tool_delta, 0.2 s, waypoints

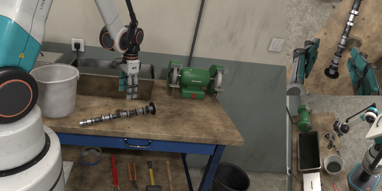R -24 447 856, 0 100 0, -48 0 88, 70. Camera 632, 5 48 88, 99 -11 0

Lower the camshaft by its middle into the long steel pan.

R495526543500500506500
